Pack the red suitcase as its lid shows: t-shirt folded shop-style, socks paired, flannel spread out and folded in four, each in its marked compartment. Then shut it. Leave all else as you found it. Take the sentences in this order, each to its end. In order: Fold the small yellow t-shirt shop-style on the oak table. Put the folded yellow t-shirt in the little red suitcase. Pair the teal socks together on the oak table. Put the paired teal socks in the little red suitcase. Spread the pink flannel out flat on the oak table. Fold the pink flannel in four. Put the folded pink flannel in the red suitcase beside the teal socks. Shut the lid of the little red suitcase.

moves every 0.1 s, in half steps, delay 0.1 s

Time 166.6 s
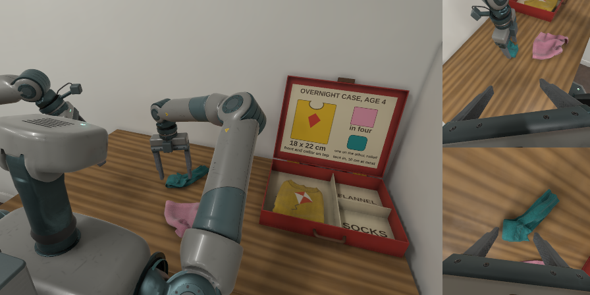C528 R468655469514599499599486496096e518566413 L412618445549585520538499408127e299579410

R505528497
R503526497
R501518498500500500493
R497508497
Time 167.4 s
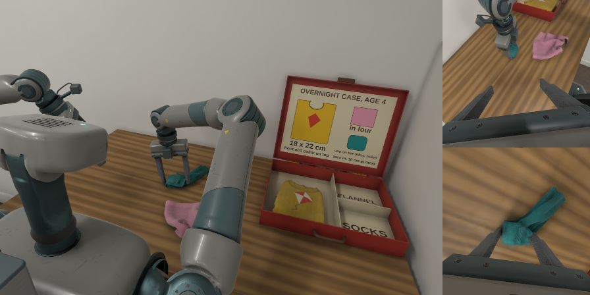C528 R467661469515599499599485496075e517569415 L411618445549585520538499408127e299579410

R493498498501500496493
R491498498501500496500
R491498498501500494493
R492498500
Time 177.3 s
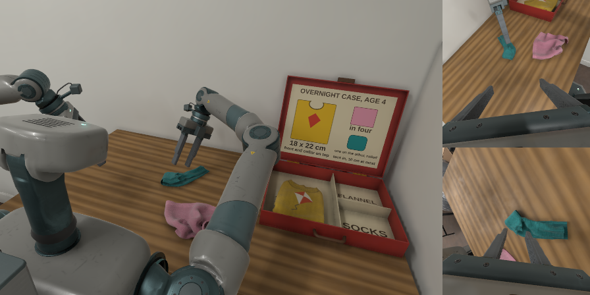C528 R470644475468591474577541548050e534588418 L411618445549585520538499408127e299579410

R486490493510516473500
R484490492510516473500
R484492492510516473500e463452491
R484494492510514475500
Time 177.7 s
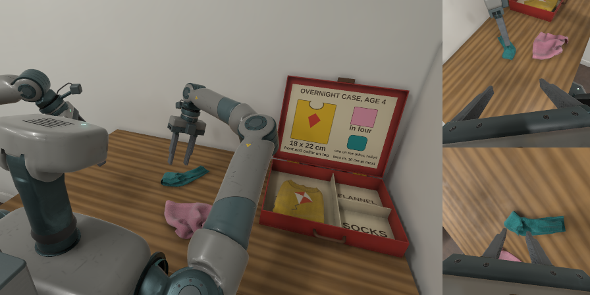C528 R467642474482597483588523541053e528578416 L411618445549585520538499408127e299579410

R485494491512514474500
R485498491510514475500
R485498491510516475500
R484502492510516473500
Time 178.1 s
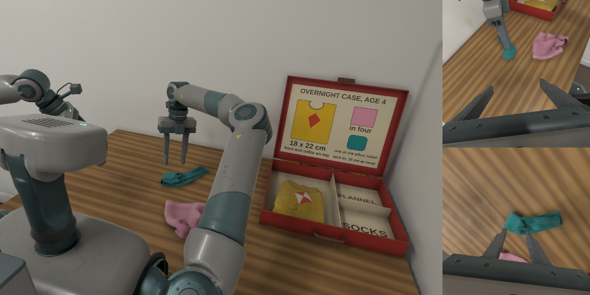C528 R465641473495599489593508535053e523572415 L411618445549585520538499408127e299579410

R485502491510516473500
R485504489510516473500
R485506491510516475500
R487508491510516475500
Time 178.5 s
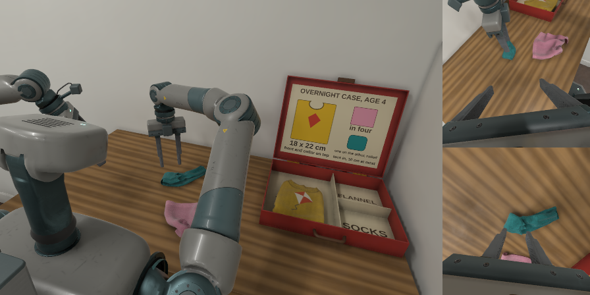C528 R462642472510599495596491525053e514567414 L411618445549585520538499408127e299579410

R487508491510514475500
R489508490510514473500
R488508493510514473503
R490508494512516472500
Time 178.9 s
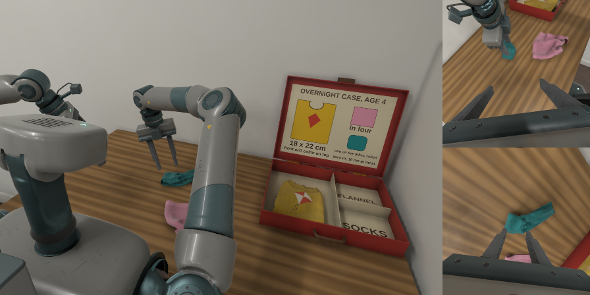C528 R459644470526597499596475515053e504564414 L411618445549585520538499408127e299579410

R492506494510516475500
R497504495508510484500
hold
hold
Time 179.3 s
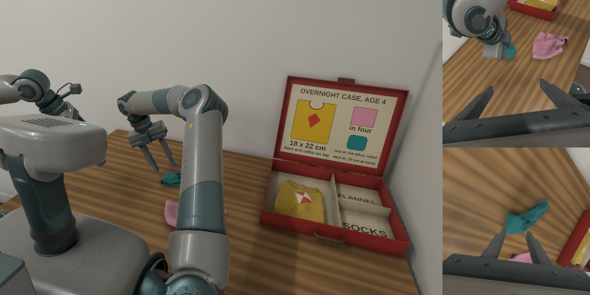C528 R457645470540592502591460505056e493563414 L411618445549585520538499408127e299579410

R501498498500500500500
R501498498
hold
hold
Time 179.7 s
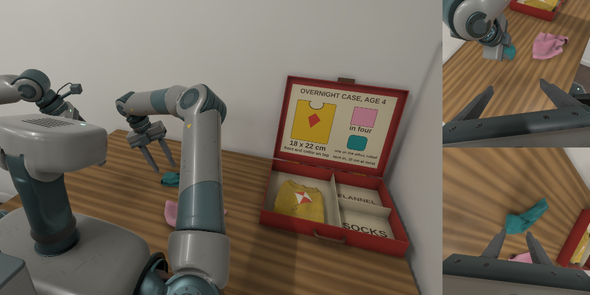C528 R457645470541591502591459504056e492563414 L412618445549585520538499408127e299579410

hold
R499514502501500496496
R494528508500500492492
R490542511500500490500
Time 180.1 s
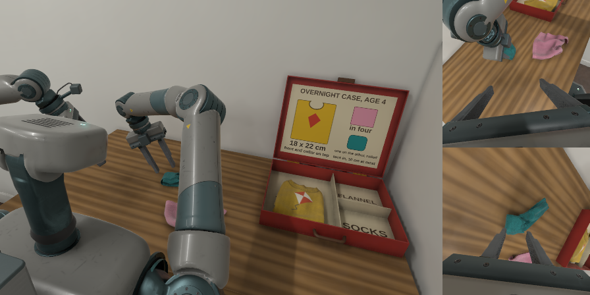C528 R457648470543590502590457504048e490565415 L412618445549585520538499408127e299579410

R491542513501500489500e466544521
R496536507e482542521
R499530502e497538519
R502524500
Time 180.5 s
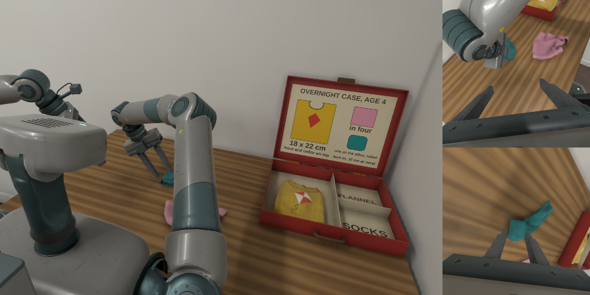C528 R456654472547588502588453504048e487570417 L411618445549585520538499408127e299579410

R503524497500500500500
R507516496
R512510497500500500497
R514504499
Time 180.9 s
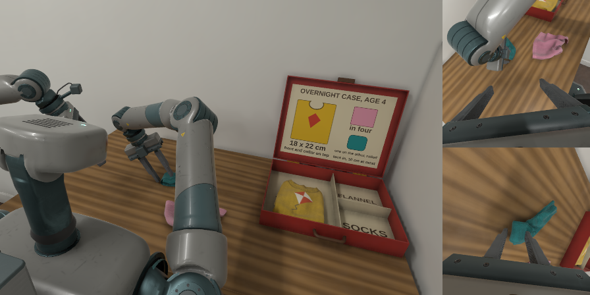C528 R456658472547588502588453504048e488573419 L411618445549585520538499408127e299579410

R514502499500500500497
hold
hold
hold
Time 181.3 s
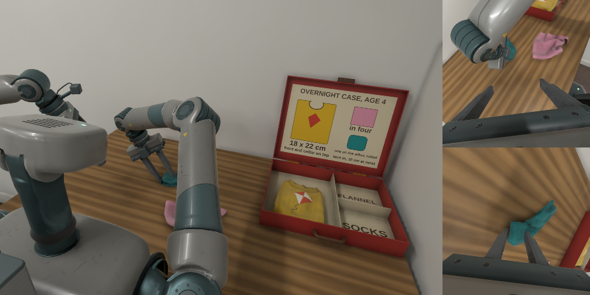C528 R458658472547588502588453504045e489573419 L411618445549585520538499408127e299579410

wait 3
R504500499500500500496
R506502499500500500490
hold
R503502497500500500490
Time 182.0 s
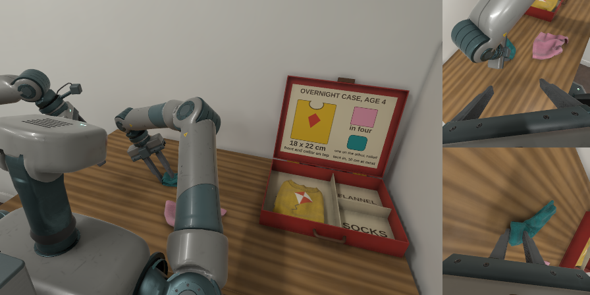C528 R459659473547588502588453504035e490574419 L411618445549585520538499408127e299579410

R501502498500500500490
R501502498500500500497
R500502498
R500502498500500500492
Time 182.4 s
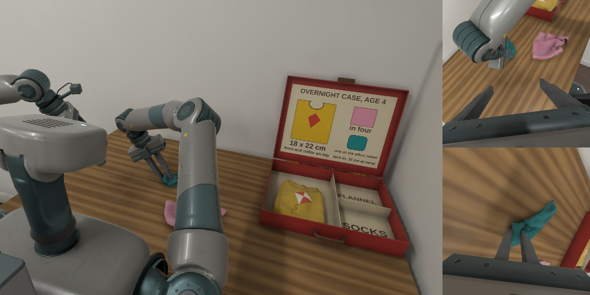C528 R459660473547588502588453504022e490574419 L411618445549585520538499408127e299579410

R499502496
R497502497500500500493
R495502497502500501493
R495502497502500501495
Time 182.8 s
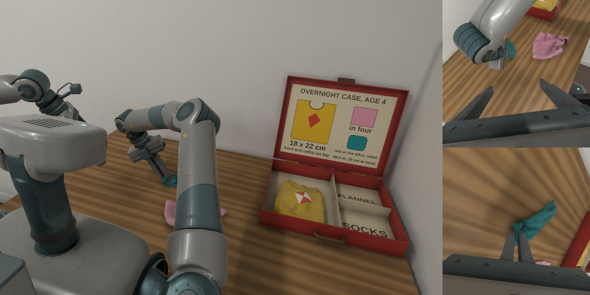C528 R458660472547588502588453504009e489574419 L411618445549585520538499408127e299579410

R497502497500500500495
hold
R500502498
hold
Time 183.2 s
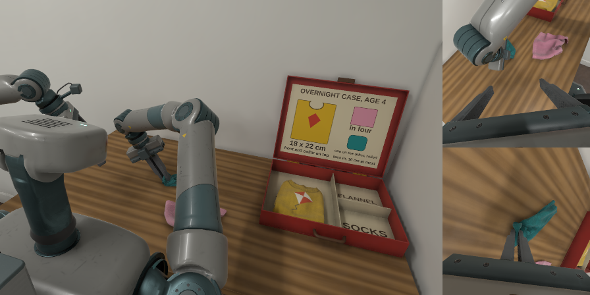C528 R458660472547588502588452504008e489575419 L411618445549585520538499408127e299579410

hold
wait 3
R503492497499494513500
R508484498499490521500
R514476497497486530500
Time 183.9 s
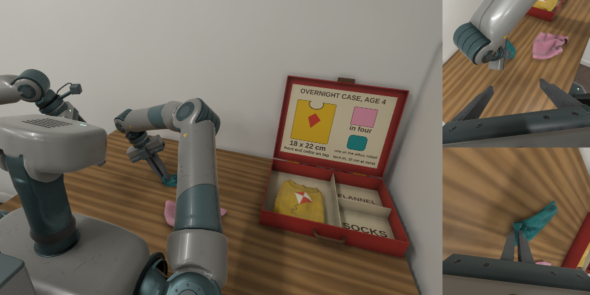C528 R458660472545589502589455506008e489574419 L411618445549585520538499408127e299579410

R514474497497484530500
R514472499497484530500
R514474499496484528500
R515476501493482529500
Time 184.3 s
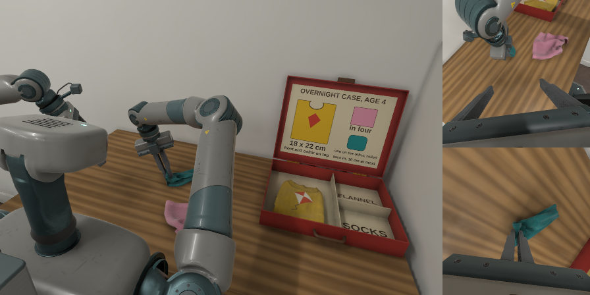C528 R460656472528596504595471515008e504571418 L412618445549585520538499408127e299579410

R517482502491480529500
R520484505491478529500
R520484505491476529500
R520484505491476529500
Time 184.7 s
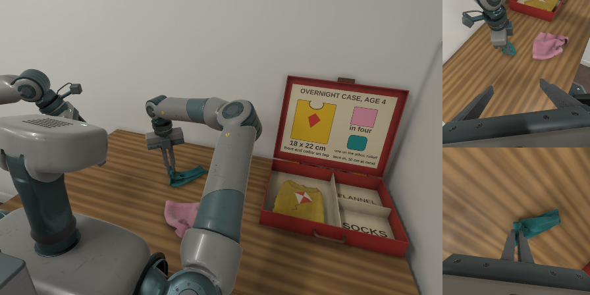C528 R463652473511599502595489528008e517572416 L411618445549585520538499408127e299579410

R520484505491476529500
R520486505491476529500
R520486505489476530500
R518490508487478530500
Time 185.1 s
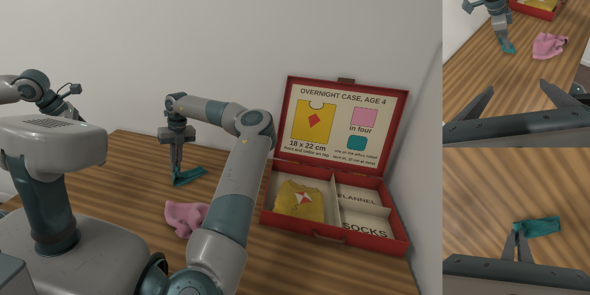C528 R466650475494600496591507542008e528578416 L411618445549585520538499408127e299579410

R519496510484482529500
R519502510484482527500
R519502512484484527500
R519502512484484527500
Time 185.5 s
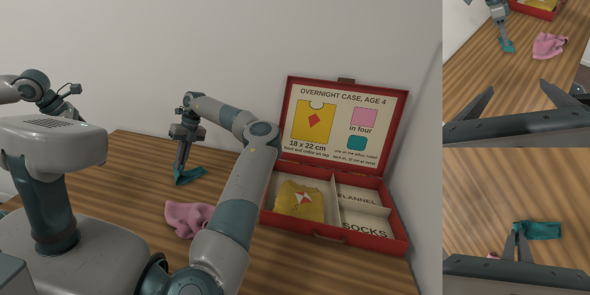C528 R469650477478596485582526550008e534586417 L411618445549585520538499408127e299579410

R517502512482484527500
R517502510482482527500
R517504512483482525500
R517506510485486522500
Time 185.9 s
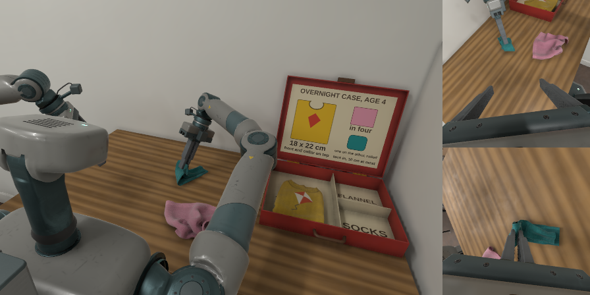C528 R473650479465589472571545554008e533595420 L411618445549585520538499408127e299579410

R515510511484490520500
R515514511486494518500
R515516509485494516500
R512512507489494513500
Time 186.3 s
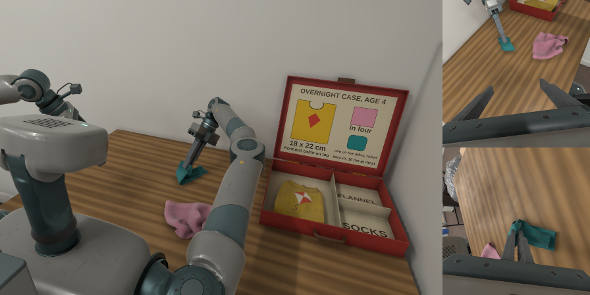C528 R475652482456581462562558553008e526603424 L411618445549585520538499408127e299579410

R509510502488496511500
R506510499492498508500e424518519
R505506497495498505500e429510513 Le500496500
R506498499
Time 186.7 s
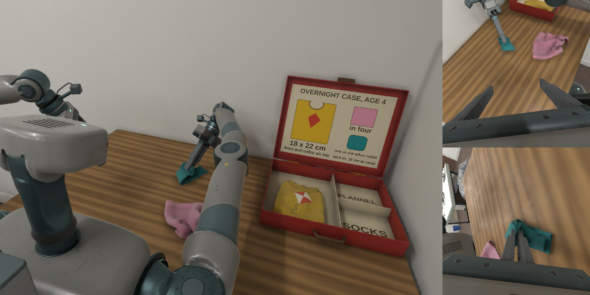C528 R476655483452575455556566550007e515608427 L411618445549585520538499408127e299579410

hold
R501498494
hold
hold
hold
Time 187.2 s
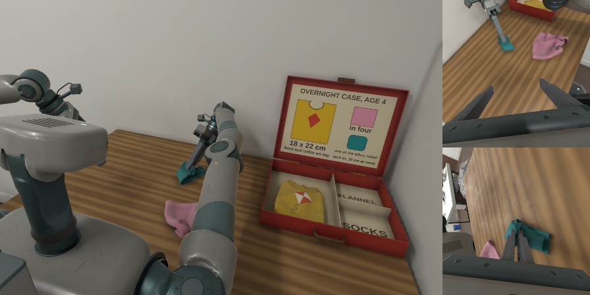C528 R477654484452575456556566551007e510608428 L412618445549585520538499408127e299578410

R503502495503500497500
R503504495507500494510
R502500493507500494507
R500496492505500497504
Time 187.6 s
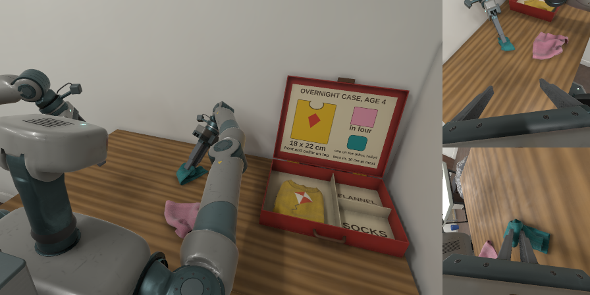C528 R477655484453577457557563552016e512606428 L411618445549585520538499408127e299578410

R496494491
R496492493
R501492498505500497500
R509494502508500492500
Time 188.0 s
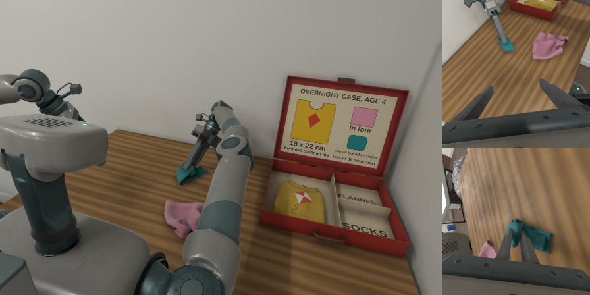C528 R476654483454579458558562553021e517603426 L411618445549585520538499408127e299578410

R514494507512500489500
R516496508511500487500
R517496510513500486500
R517496512513500486500e498472492
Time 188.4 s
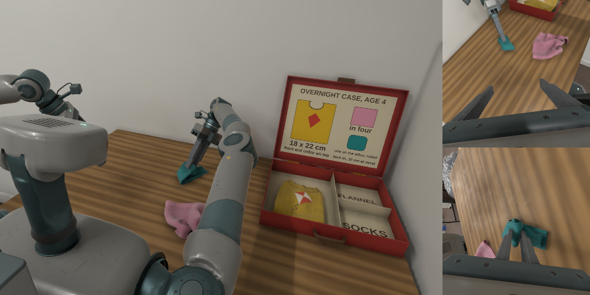C528 R479654485460584463562554557021e519600425 L411618445549585520538499408127e299578410

R519494512513500486500e497472495
R517494510513500486500e499474494
R512496507510500489500
hold
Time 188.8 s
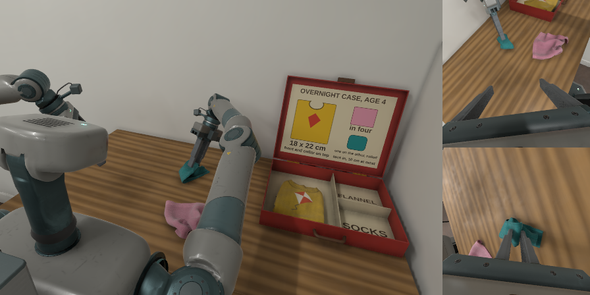C528 R481653487467590470566545561021e520594424 L411618445549585520538499408127e299578410

hold
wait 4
R499498494
hold
hold
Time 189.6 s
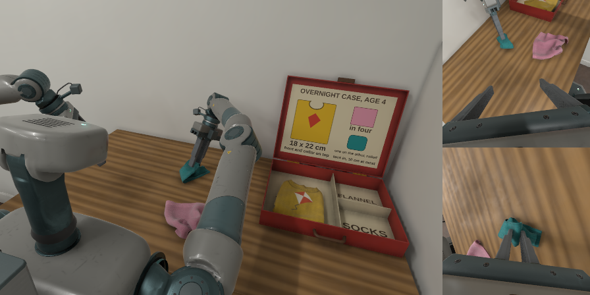C528 R482653488469590471567543561021e521593423 L411618445549585520538499408127e299578410

hold
R504500499508500492507
R509502502517500484515
R511502503525500475500
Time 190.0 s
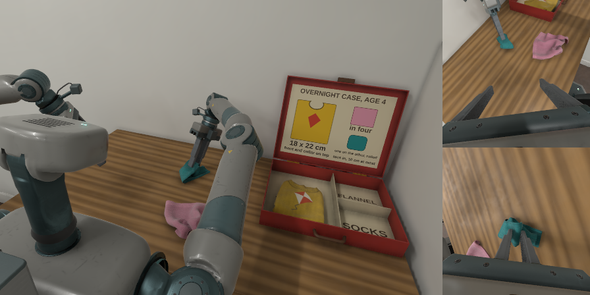C528 R482653488471592473568540562035e521592423 L411618445549585520538499408127e299578410

R512500505526502473510
R510500506528500471500
R510502506528500471509
R510502506528500471500
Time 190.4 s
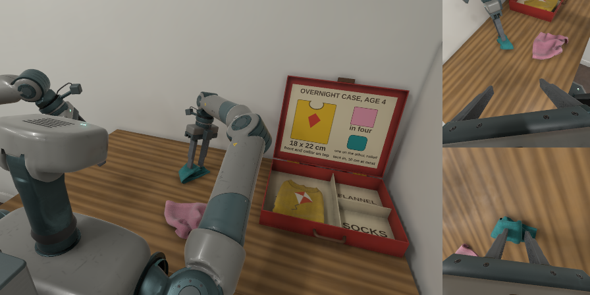C528 R483654489487598488573518567054e525582419 L411618445549585520538499408127e299578410

R509502504528500472510
R509502504524500473500
R509504504521500476505
R507504504518500481500
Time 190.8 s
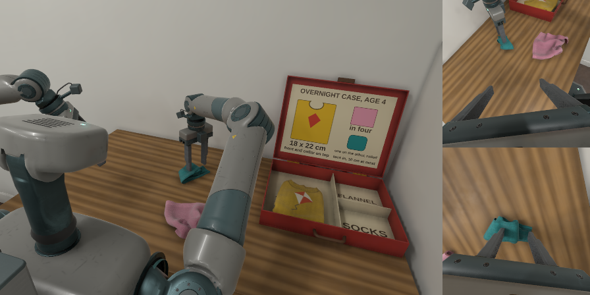C528 R485655491506600505574492567070e523571414 L411618445549585520538499408127e299578410

R507504502515500486500
hold
hold
hold
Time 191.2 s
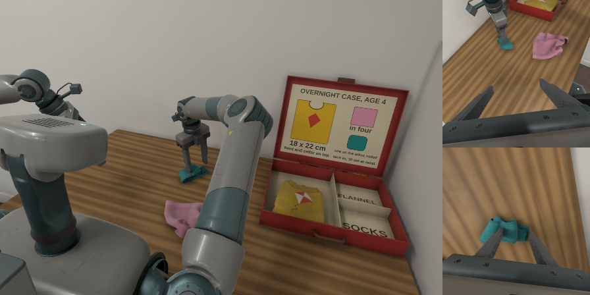C528 R486656491512599512573483566070e522568413 L411618445549585520538499408127e299578410

hold
hold
R501488498
R501478498
R502468500
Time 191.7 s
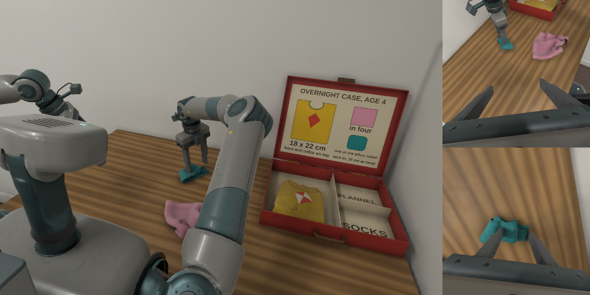C528 R486655491512599512573483567070e522568413 L411618445549585520538499408127e299578410

R501462498500500498505
R499458496
R494454493500500500514
R486458485e487476489
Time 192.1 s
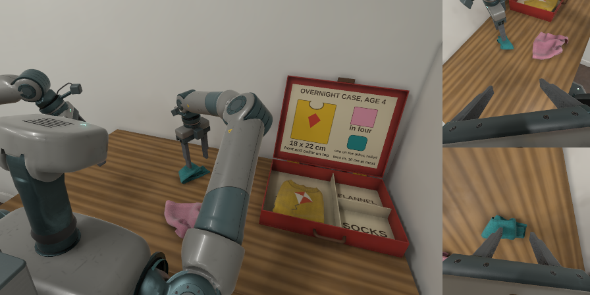C528 R485648491513599512573483567085e521565412 L411618445549585520538499408127e299578410

R477466475500500500510e486474487
R470478468
R470488468
R480494478
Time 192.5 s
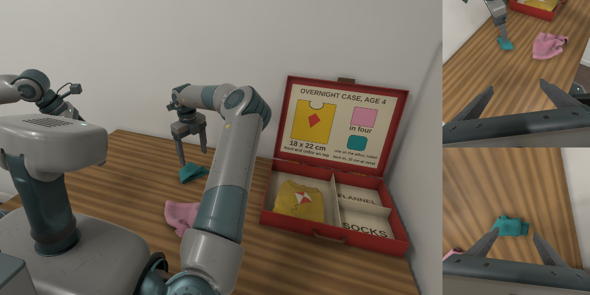C528 R481643487513598512573483567095e519561409 L411618445549585520538499408127e299578410

hold
R499498494
hold
hold
R497506495500502502506
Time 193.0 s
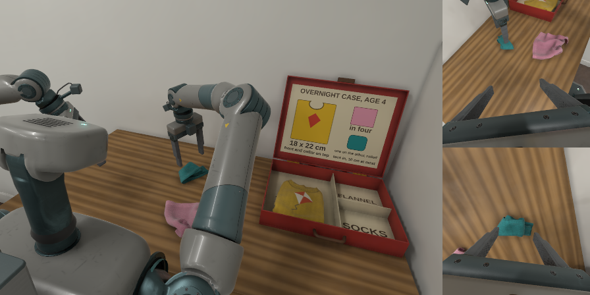C528 R479643485513599512573483567095e519560409 L412618445549585520538499408127e299578410

R494516491500502502513
R491522490499504502500
R489524488499504502506
R489522488
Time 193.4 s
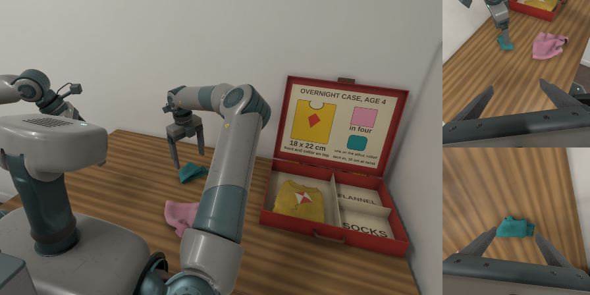C528 R478645485512599511574484566108e519561409 L411618445549585520538499408127e299578410

R489524488499504502500
R494528491
R497534495
R501540498500500500500
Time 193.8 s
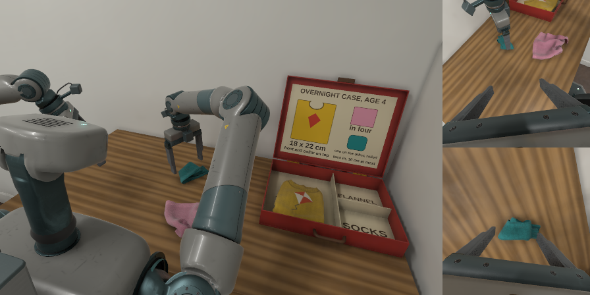C528 R476651483511599510575485564114e519563411 L411618445549585520538499408127e299578410

R501540498
R501532498
R501522498
R501516498
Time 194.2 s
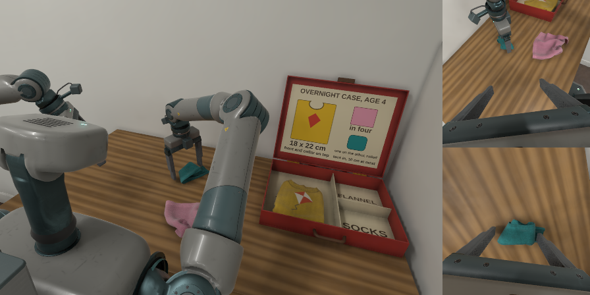C528 R476657483511599510575485564114e519565412 L411618445549585520538499408127e299578410

R501514498
R500510498
hold
hold
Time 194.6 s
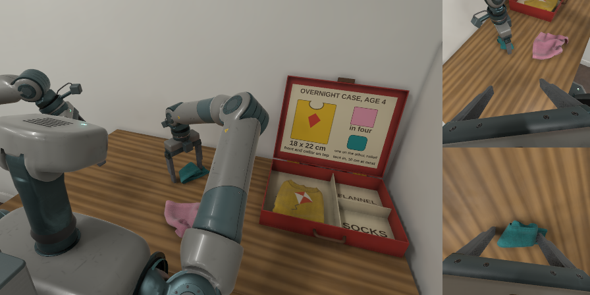C528 R476660483511599510575485564114e519566413 L411618445549585520538499408127e299578410

R501500498502500500492
R501500498501500498484
hold
R502498500503500497492
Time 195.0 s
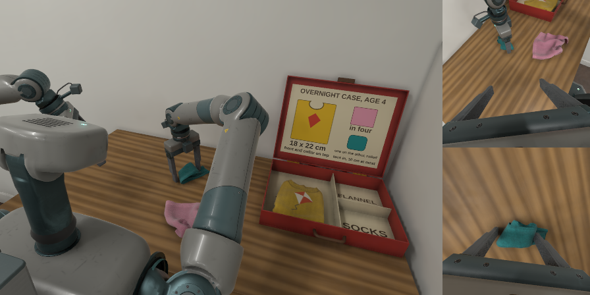C528 R476660483512599510575485564098e519566413 L411618445549585520538499408127e299578410

hold
R501498498503500497490
R499498496503500497490
R497498495503500495490
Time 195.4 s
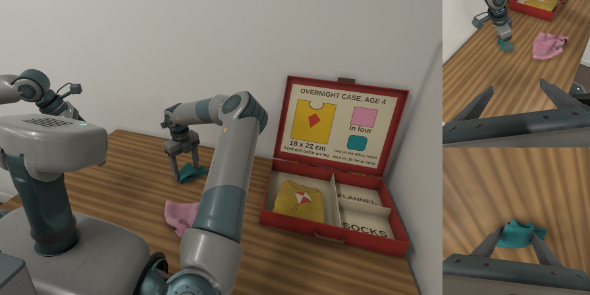C528 R476660483513599511575483564080e518566413 L411618445549585520538499408127e299578410

R494498493505500495490e481490497
R494498491505500495494e481488497
R493498489505500495500e483488496
R493498489505500495490e483490498
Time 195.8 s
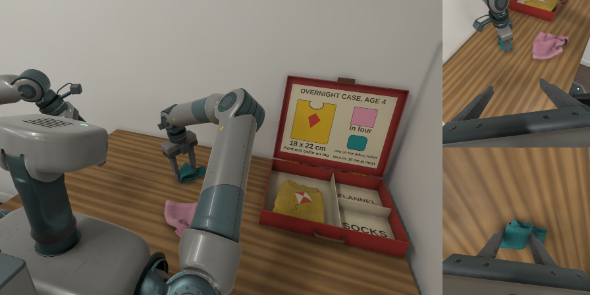C528 R475660482516598514574479563064e516564412 L411618445549585520538499408127e299578410

R493498489505500495490
R492496492507500494494
R491498490506500492500
R494498491506500492500
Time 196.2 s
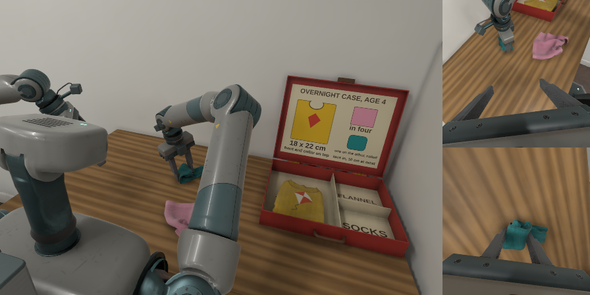C528 R474660481519597517574475563049e513561411 L411618445549585520538499408127e299578410

R496498493505500495500
hold
R499500496500500500503
R499500496500500500500
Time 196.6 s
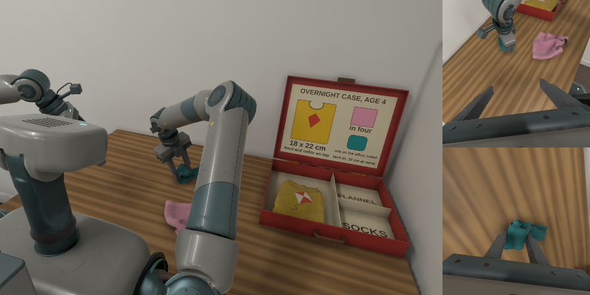C528 R473660480523595520573470562047e510559410 L411618445549585520538499408127e299578410

hold
R499500496
hold
hold
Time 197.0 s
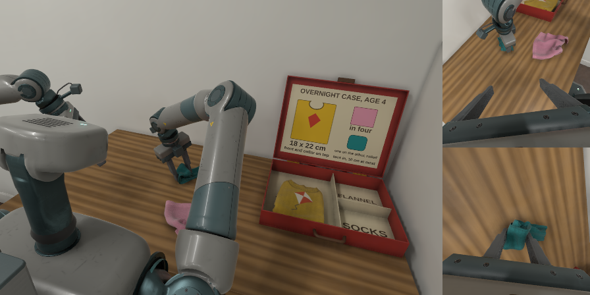C528 R473660480523595520573469562050e510559410 L411618445549585520538499408127e299578410

R499500494503500497490
R496500493507500494490e488502503
R494498493508500492494
R494498493508500490490
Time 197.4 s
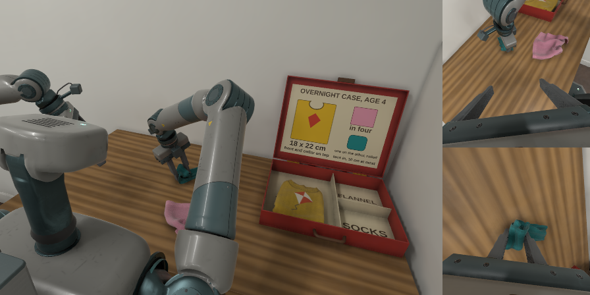C528 R472660480526594523571465561038e508558410 L411618445549585520538499408127e299578410

R494500493508500490500e478498501
R497498495508500490490e484502504
R497500495508500492490
R499500494506500492490e494510508
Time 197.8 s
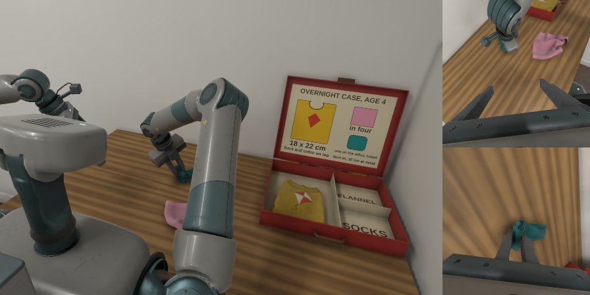C528 R471660479531591527569459559021e506557410 L411618445549585520538499408127e299578410

R497500495507500494490
R496502493505500495493
R499502494503500497493
R499500496501500498493
